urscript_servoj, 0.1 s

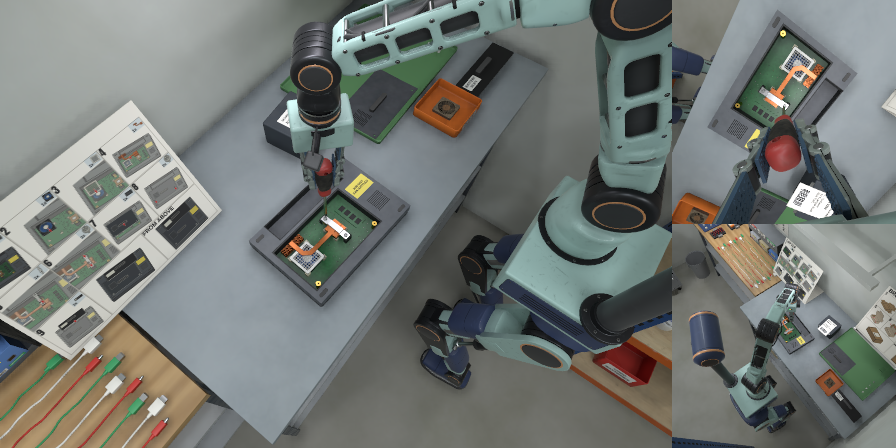R joints -13 23 21 94 -9 65 -101, 464 238 199, 0 -1 -100, 68 73 -1, 31. Torso joints 355. Base. Camera 177 574 884, 27 -36 -89, -79 -61 0
servoj([-0.2296, 0.4044, 0.3582, 1.6368, -0.1604, 1.1372, -1.7575])
rq_move(197)
set_torso([0.355])
set_base([0.000, 0.000, 0.0000])

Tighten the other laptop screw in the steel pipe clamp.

servoj([-0.1748, 0.4218, 0.4291, 1.6361, -0.1953, 1.1322, -2.0982])
rq_move(255)
set_base([0.000, 0.000, 0.0001])
